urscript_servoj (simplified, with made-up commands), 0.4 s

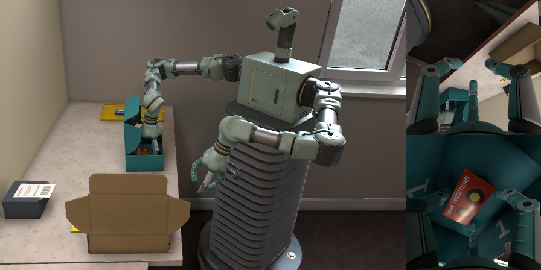R joints 66 67 -85 117 -140 95 62, 411 -366 802, 7 -6 -100, -77 63 -9, 92, tips 0 -55 147, 46 27 146, -47 27 147. L joints 85 32 -88 103 -126 86 80, 537 67 914, 20 -26 -94, 83 55 3, 50, tips 0 33 146, 29 -16 147, -29 -17 146. Torso joints 340. Base. Camera 1331 706 1627, -69 -57 -46, -67 74 8
right: servoj([1.1555, 1.1742, -1.4761, 2.0372, -2.4443, 1.6605, 1.0850])
right: rq_move(90)
right: set_thumb([0.000, -0.055, 0.147])
right: set_index([0.046, 0.027, 0.146])
right: set_middle([-0.047, 0.027, 0.147])
left: servoj([1.4859, 0.5518, -1.5282, 1.7921, -2.1925, 1.4984, 1.4003])
left: rq_move(165)
left: set_thumb([0.000, 0.033, 0.146])
left: set_index([0.029, -0.016, 0.147])
left: set_middle([-0.029, -0.017, 0.146])
set_torso([0.340])
set_base([0.000, 0.000, 0.0000])

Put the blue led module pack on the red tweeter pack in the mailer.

right: servoj([1.3360, 1.2154, -1.4268, 2.1801, -2.3920, 1.9022, 1.0366])
right: rq_move(117)
right: set_thumb([0.000, -0.053, 0.147])
right: set_index([0.045, 0.026, 0.146])
right: set_middle([-0.045, 0.026, 0.146])
left: servoj([1.4860, 0.5527, -1.5280, 1.7936, -2.1928, 1.4985, 1.4009])
left: rq_move(164)
left: set_index([0.028, -0.016, 0.147])
left: set_middle([-0.028, -0.016, 0.147])
set_base([0.000, 0.000, 0.0003])
